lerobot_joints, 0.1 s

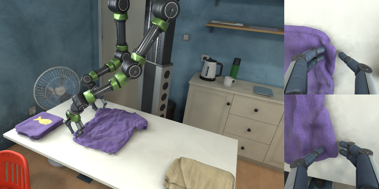R joints 1 -13 85 37 -102 52, 291 -146 24, -7 10 -99, 57 -81 -13, 39, tips 0 -29 145, 12 28 147, -12 27 146. L joints -17 23 43 36 -48 110, 562 30 22, -4 8 -100, 39 -92 -8, 35, tips 0 27 146, 12 -25 147, -12 -26 146. Torso joints 791. Base. Camera 992 1042 798, -62 -66 -42, -75 66 7
{"right_j1.pos": 0.9, "right_j2.pos": -13.1, "right_j3.pos": 85.1, "right_j4.pos": 37.1, "right_j5.pos": -101.7, "right_j6.pos": 51.6, "right_grip.pos": 31, "right_thumb_x.pos": 0.0, "right_thumb_y.pos": -28.7, "right_thumb_z.pos": 145.4, "right_index_x.pos": 11.5, "right_index_y.pos": 27.8, "right_index_z.pos": 146.7, "right_middle_x.pos": -11.5, "right_middle_y.pos": 27.3, "right_middle_z.pos": 146.2, "left_j1.pos": -17.3, "left_j2.pos": 23.4, "left_j3.pos": 42.8, "left_j4.pos": 36.4, "left_j5.pos": -47.7, "left_j6.pos": 110.0, "left_grip.pos": 28, "left_thumb_x.pos": 0.0, "left_thumb_y.pos": 26.6, "left_thumb_z.pos": 145.5, "left_index_x.pos": 11.5, "left_index_y.pos": -25.5, "left_index_z.pos": 146.7, "left_middle_x.pos": -11.5, "left_middle_y.pos": -26.1, "left_middle_z.pos": 146.2, "t1.pos": 790.6, "forward.pos": 0.0, "left.pos": 0.0, "turn_left.pos": 0.0}

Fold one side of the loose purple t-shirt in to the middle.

{"right_j1.pos": 0.8, "right_j2.pos": -12.9, "right_j3.pos": 84.5, "right_j4.pos": 37.1, "right_j5.pos": -101.3, "right_j6.pos": 51.4, "right_grip.pos": 31, "right_thumb_x.pos": 0.0, "right_thumb_y.pos": -28.6, "right_thumb_z.pos": 145.5, "right_index_x.pos": 11.5, "right_index_y.pos": 27.4, "right_index_z.pos": 146.1, "right_middle_x.pos": -11.5, "right_middle_y.pos": 27.6, "right_middle_z.pos": 146.2, "left_j1.pos": -17.2, "left_j2.pos": 24.1, "left_j3.pos": 40.9, "left_j4.pos": 37.0, "left_j5.pos": -46.8, "left_j6.pos": 109.0, "left_grip.pos": 28, "left_thumb_x.pos": 0.0, "left_thumb_y.pos": 26.8, "left_thumb_z.pos": 145.6, "left_index_x.pos": 11.5, "left_index_y.pos": -25.8, "left_index_z.pos": 146.8, "left_middle_x.pos": -11.5, "left_middle_y.pos": -26.2, "left_middle_z.pos": 146.1, "t1.pos": 790.6, "forward.pos": 0.2, "left.pos": 0.0, "turn_left.pos": 0.0}
